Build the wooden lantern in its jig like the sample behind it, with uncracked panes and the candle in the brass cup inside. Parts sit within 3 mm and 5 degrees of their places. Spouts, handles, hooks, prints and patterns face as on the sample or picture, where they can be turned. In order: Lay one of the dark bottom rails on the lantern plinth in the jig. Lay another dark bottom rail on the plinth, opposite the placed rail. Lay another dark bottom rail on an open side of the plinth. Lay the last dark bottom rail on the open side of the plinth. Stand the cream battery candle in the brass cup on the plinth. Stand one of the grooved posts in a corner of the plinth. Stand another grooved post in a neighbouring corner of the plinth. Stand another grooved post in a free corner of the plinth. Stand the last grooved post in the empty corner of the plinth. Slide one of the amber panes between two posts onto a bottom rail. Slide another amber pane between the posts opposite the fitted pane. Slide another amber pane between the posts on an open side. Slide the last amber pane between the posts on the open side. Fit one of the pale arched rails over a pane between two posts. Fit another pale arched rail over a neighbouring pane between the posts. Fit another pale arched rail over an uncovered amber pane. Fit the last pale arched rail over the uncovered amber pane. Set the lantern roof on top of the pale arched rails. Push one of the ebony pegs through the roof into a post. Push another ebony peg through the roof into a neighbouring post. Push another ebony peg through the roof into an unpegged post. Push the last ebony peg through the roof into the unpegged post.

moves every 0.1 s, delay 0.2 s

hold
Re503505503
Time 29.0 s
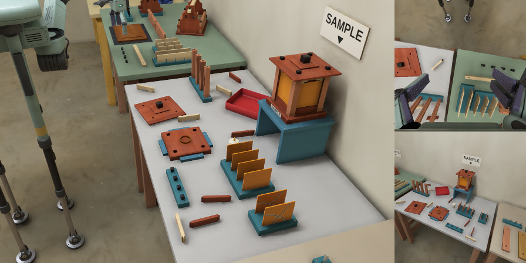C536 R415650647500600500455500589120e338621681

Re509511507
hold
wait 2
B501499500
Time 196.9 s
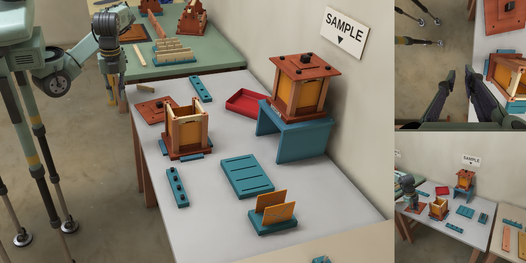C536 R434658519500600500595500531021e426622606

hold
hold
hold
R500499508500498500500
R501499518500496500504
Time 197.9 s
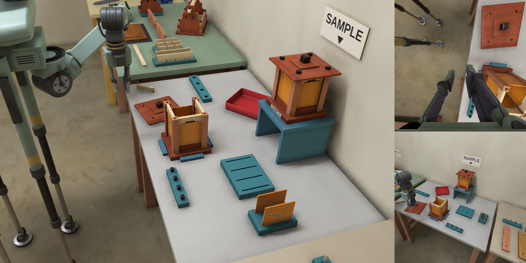C536 R436659539500600499589500546025e415629622

R505519562501485500500e436506533
R505526562501485500500e435507527
R505530562501485500500e437508521
R505533562501485500500e442510515
R505534562501486500500e447508509
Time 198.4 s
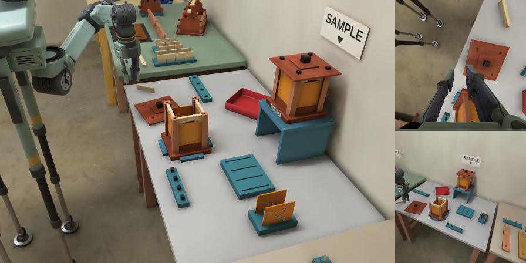C536 R438670573500600499572500569025e381635639

R505534562501486500500e456513507
R505534562501485500500e465520507
R506535562501485500500e472523506
R506533559501486499500e477522504
R505528550501488499500e484516502
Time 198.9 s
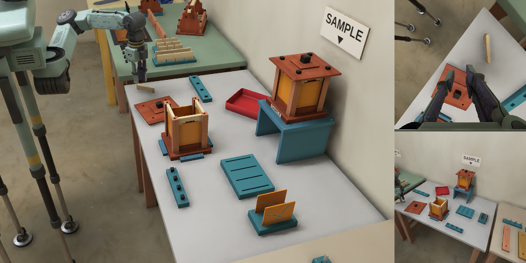C536 R440689606499600499551501586025e359644643

R504524539501491500500
R503516522501495500500
R502510510
R501504503
hold
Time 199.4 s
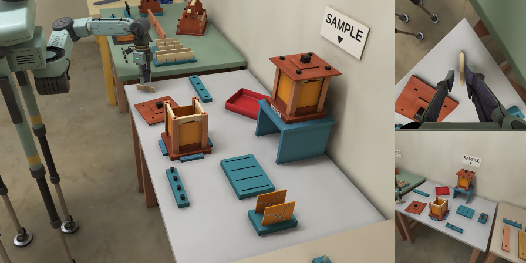C536 R441700624500600499538501592025e354651644

hold
hold
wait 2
R501500500500499500500
hold
hold
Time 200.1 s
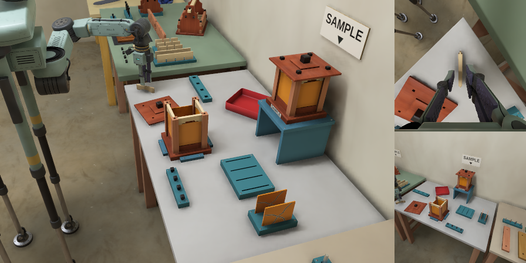C536 R442700624500600500538500593025e354651644

hold
R500504500
R500509499
R500515499500501500500
R500516500
R500514500
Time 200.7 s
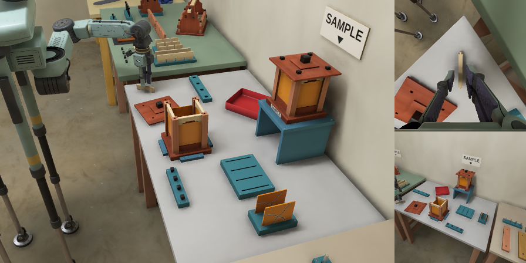C536 R442703624500600500538500592025e354653644

R500510500
R500505500
hold
hold
R500500500500500500475
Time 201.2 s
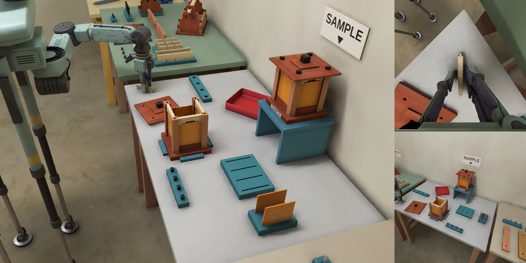C536 R442708624500600500538500592025e354655644

hold
hold
hold
hold
hold
hold
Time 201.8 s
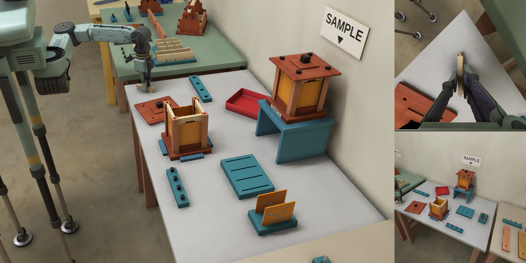C536 R442708624500600500538500592009e354655644

hold
hold
hold
R500496500
R501492499
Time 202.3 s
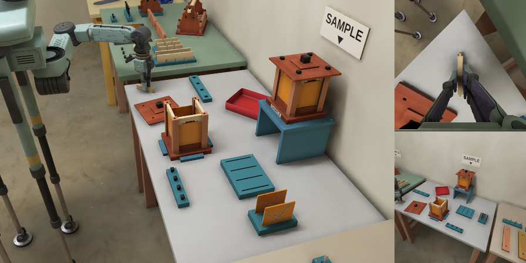C536 R442708624500600500538500592009e354655644

R503485495500498500500e504488499
R506478488500497500500e509484499
R513470475500495500500e521479498
R520465462500492500500e532475497
R524462452500489500500e541469493
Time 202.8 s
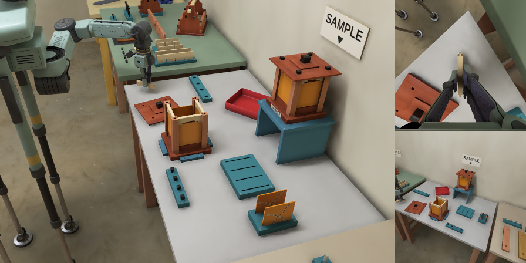C536 R445698618500600500534500594009e359649644

R526461448500488500500e545466489
R527462446500488500500e547466484
R528462445499488500500e548466479
R528463445499487500500
R528465446499487499500e551482476
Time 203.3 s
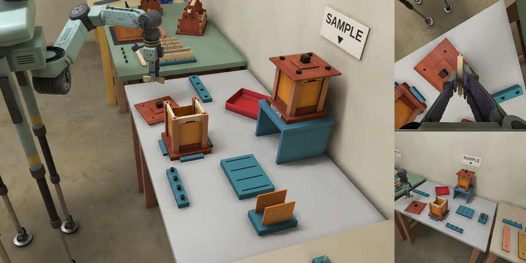C536 R459678591499600501513499599009e383631637

R528470446500488499500e551488474
R527479448500488500500e552496472
R528486446500488500500e549496468
R528493446499488499500e545496465
R527498448500488499500e543503465
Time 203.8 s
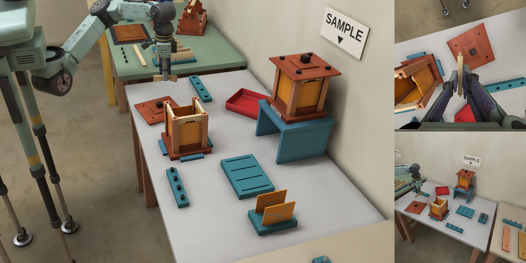C536 R474663561499600500490499599009e411624621

R526500449500488499500e541504463
R522502458500490499500e529500468
R516503469500493499500e519498475
R510504483499496499500e511500486
R505505494499498499500
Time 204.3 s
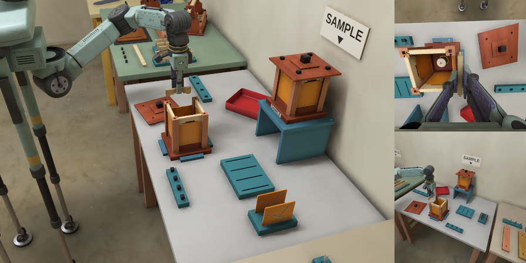C536 R487663537499600501471499596009e430623603

R502504499
hold
hold
hold
hold
hold
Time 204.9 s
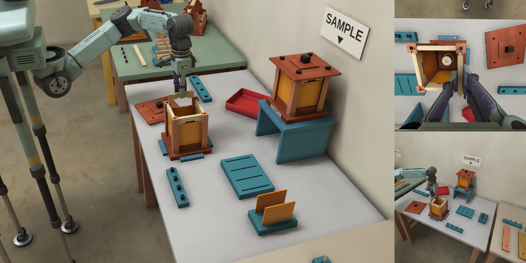C536 R488665535500600500469500595009e431624602

R500502501
R500505501
R500508501
R500509501
R500512500
R500515500
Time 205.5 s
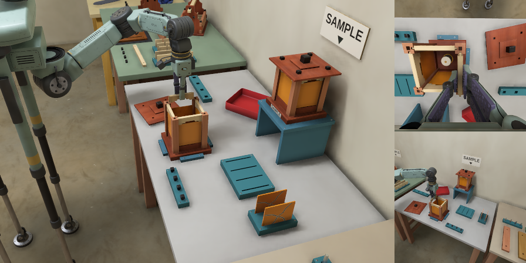C536 R488667536500600500469500595009e431625603

R500514500
R500510500
hold
hold
R500501501500500500512
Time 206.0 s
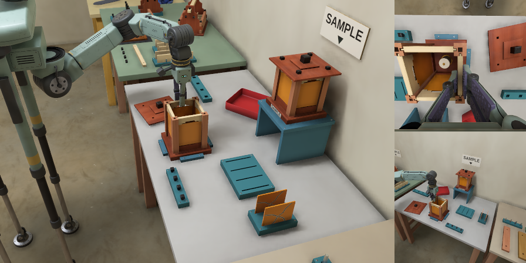C536 R488673536500600500469500595009e432628604

hold
R500500500
hold
hold
hold
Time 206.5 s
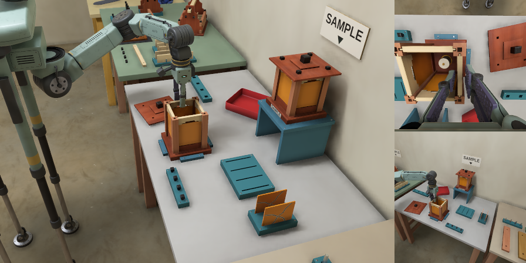C536 R488673536500600500469500595021e432628605

R500494500
R500487501500500500519e497491497
R498479503
R495475508500499500500
R490481519500497500500
R483494529500496500500e479496523
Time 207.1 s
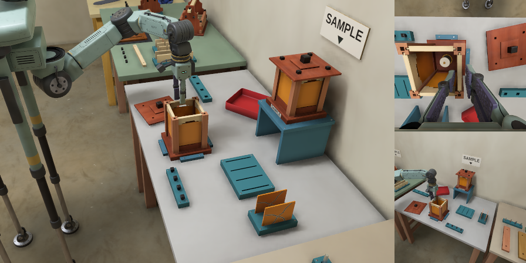C536 R487667537500600500469500595028e429624604

R478509539500495500500e471502533
R475521545500495501500e466510539
R473532549500494501500e463517541
R473538549500494501500e460521540
R473541548500494501500e459523536
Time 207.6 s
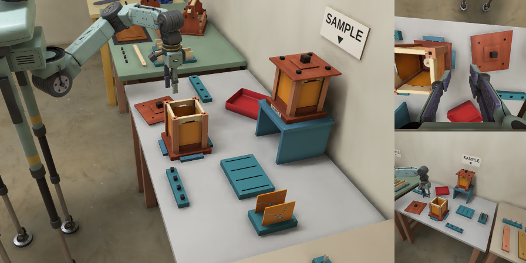C536 R477669556500600500461500592040e413627622

R475540544500494500500
R480537536501495500500
R485534526501497501500
R492525514
R497515506
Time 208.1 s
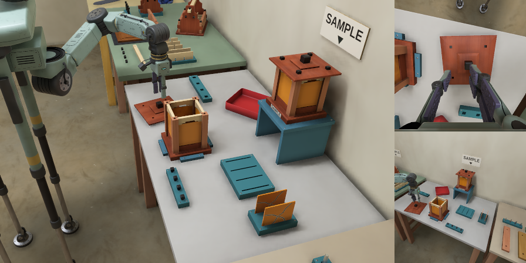C536 R464690578501600500452500588040e394640637

R499506501500499500500
R500502500
hold
hold
R500507500e500500500
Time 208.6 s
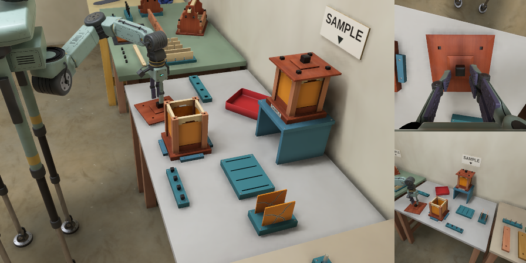C536 R462696581500600500451500587040e393642638

R501515501e500503501
R501517501
R500514500
R500508499
hold
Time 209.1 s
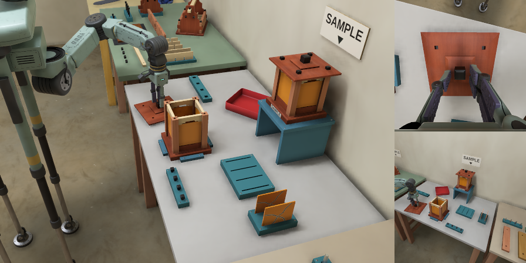C536 R462703581500600500451500587040e393644639

R500500500
R500500500500500500476
hold
hold
hold
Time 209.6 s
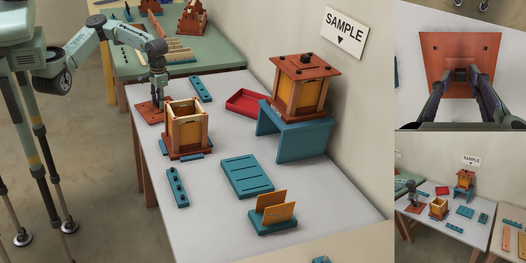C536 R462703581500600500451500587033e393645639

hold
hold
hold
hold
R500500500500500500490
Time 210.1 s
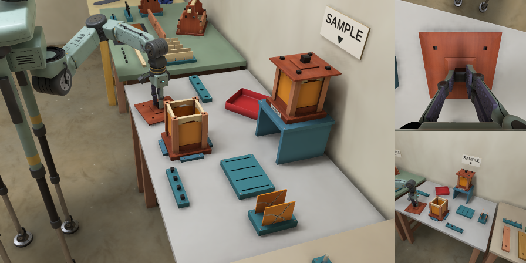C536 R462703581500600500451500587023e393645639

hold
hold
hold
hold
R500493500
R500484500
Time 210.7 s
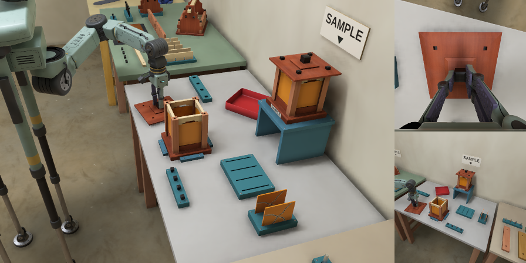C536 R462703581500600500451500587023e393645639

R500471500
R500459500e498480495
R500451500e498476493
R501447497e501475491
R506445489500501500500e510474486
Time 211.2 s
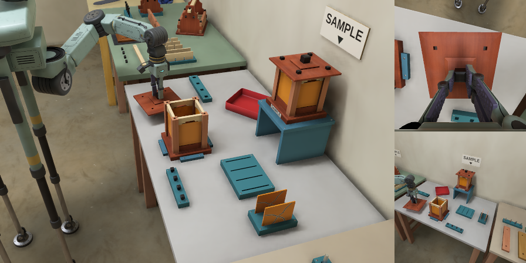C536 R462686581500600500451500587023e392637637

R511448479500503500500e519473481
R518452465500504500500e531472473
R523461454501504500500e538474466
R525474448500505500500
R527486445500506499500e549499464
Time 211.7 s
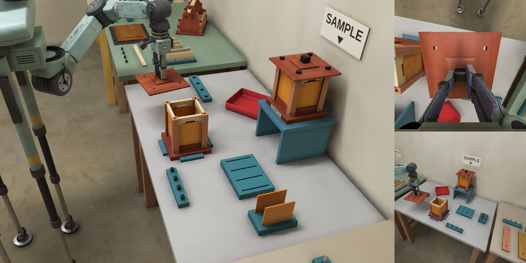C536 R470660567499600500455499590023e405622624

R527496445500505499500e549507464
R527502447500505500500e541504461
R527504448499505500500e535501459
R525505450499505499500e530501459
R522506457500504499500e524502464
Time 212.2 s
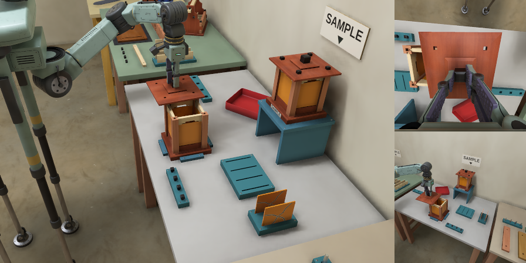C536 R485657537499600501465499594023e429622603

R517506468500503499500e517503472
R510504482
R504503493
hold
hold
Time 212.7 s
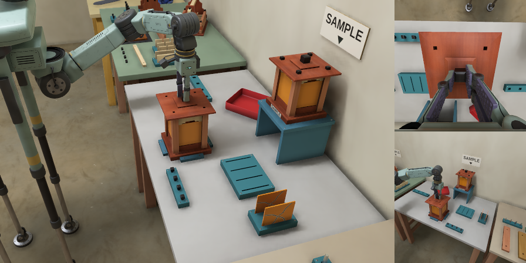C536 R492659522499600500469499595023e438623590

hold
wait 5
R500503501500501500500
R500506501
R501507501
R500507501
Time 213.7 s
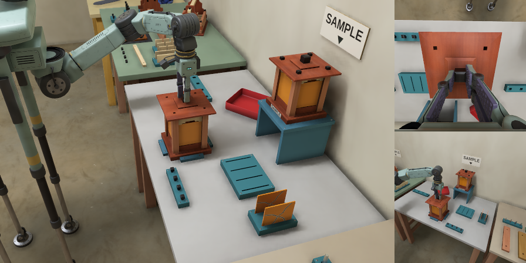C536 R492660523500600500470500595023e438624590

hold
hold
hold
R500501499500500500512
hold
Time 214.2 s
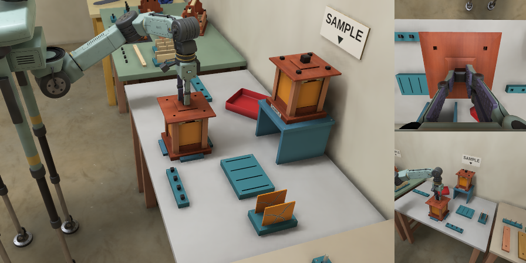C536 R492663523500600500470500595023e438625591

hold
R500500500
hold
hold
hold
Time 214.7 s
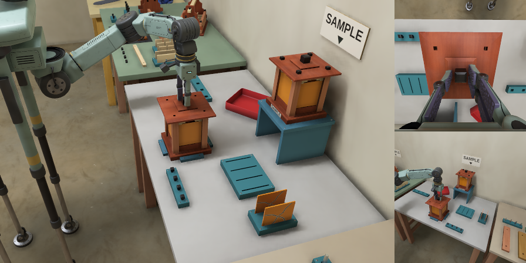C536 R492663523500600500470500595035e438625591

hold
R500492500
R500484500
R500480499
R499480496
R496487484e500490487
R493495471500500500492
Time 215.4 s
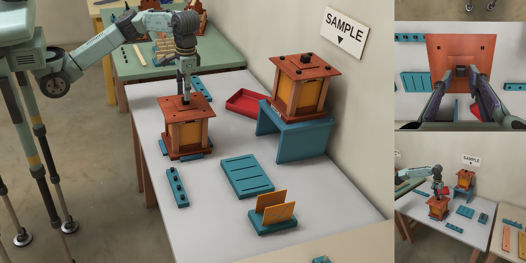C536 R492655522499600500470500595035e438622588

R489500457
R487502446
R485506440e509498459
R485513440500501499500e508500459
R487526449e509508468
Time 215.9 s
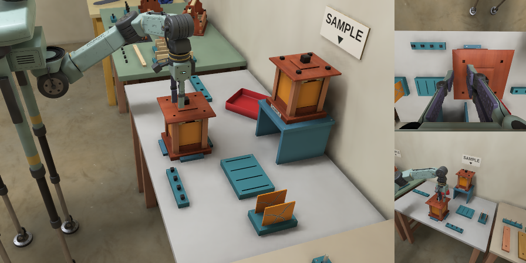C536 R486655498499600501470499595027e442620572

R491537461e511515479
R494546475e511519491
R497548489e509519502
R499549497e508520507
R501548500e508521508
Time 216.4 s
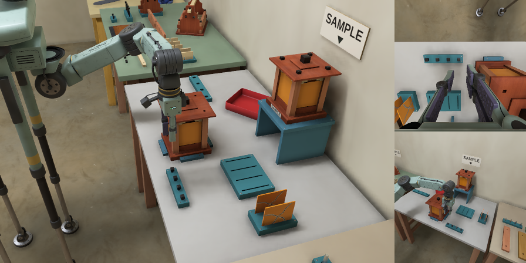C536 R482675480500600501471499596027e447628561

R500545500e507520507
R500540500e506518505
R500529500e504513504
R500518501
R500507501
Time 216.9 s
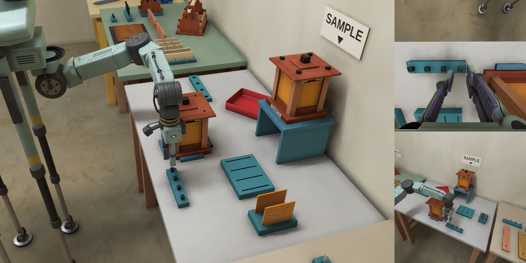C536 R482697479500600501471499596027e451637564

hold
hold
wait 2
R501505499
R502509499500499500500
R502511499
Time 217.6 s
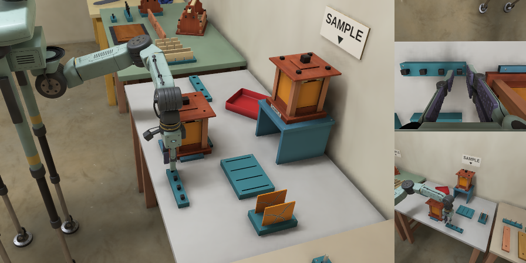C536 R482700479500600500471500596027e451639564

R501509500
R500505500
hold
hold
R499500500500500500480
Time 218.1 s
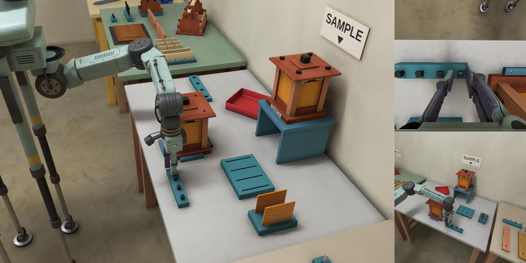C536 R482704479500600500470500595027e452641564

hold
R500500500
hold
hold
hold
hold
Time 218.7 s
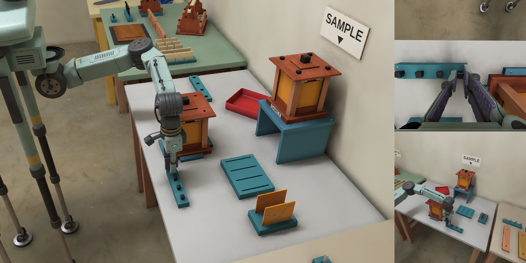C536 R482704479500600500470500595012e452641564

hold
hold
hold
R500495500
R500487500
R500476500e496487499
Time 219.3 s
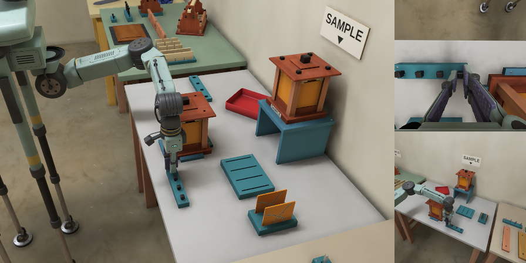C536 R482703479500600500470500595012e452640564

R500467500e494482498
R500458500e494481496
R501453500e493480495
R505451505e492480496
R509450511e491480498
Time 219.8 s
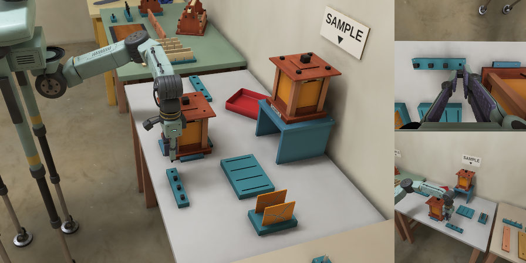C536 R483684479500600500470500595012e449631563

R517451521e491482503
R524453531e492484507
R527462540e492488513
R526472546e493491517
R523484549e494496523
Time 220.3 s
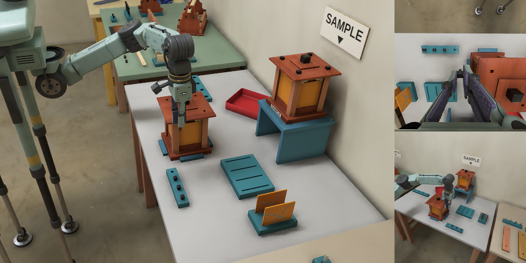C536 R492659493500600500470500595012e445622565

R520492551e494499528
R514498551e492501532
R510500552e490501534
R505502551e489502535
R502504551e487503536
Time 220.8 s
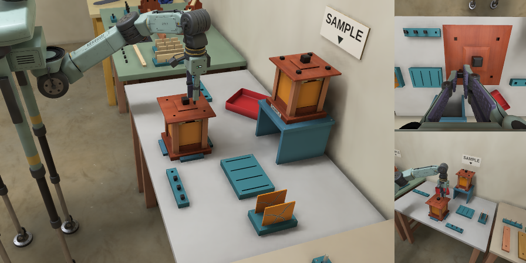C536 R501654520500600500470500595012e440621581

R499507541
R498510529
R499510516501500500500
R500507507
hold
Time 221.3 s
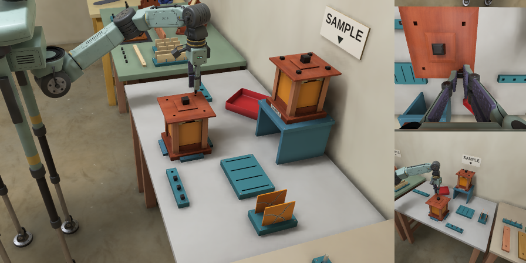C536 R501658539500600500470500595012e435624595

hold
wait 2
R500503500
R500506500
R500508500
R500509499
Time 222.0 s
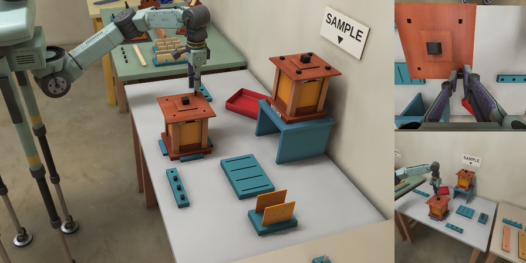C536 R501659540501600501470499595012e435625596

R500509499
R500509500
R500510500
R500510500500499500500e498501503
hold
